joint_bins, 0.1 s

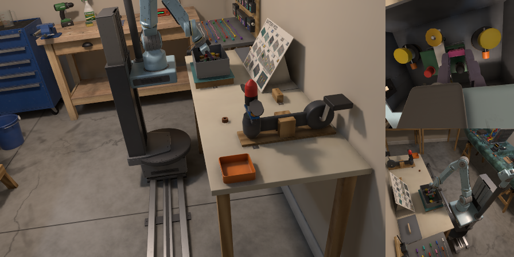R joints 82 22 43 136 44 9 -92, 391 -241 949, 50 1 -87, 0 -100 -1, 24. Torso joints 499. Base. Camera 220 -1947 1539, 1 85 -52, 99 -8 -11

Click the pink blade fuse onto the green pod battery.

128 128 128 128 128 128 128 140 128 128 128 128
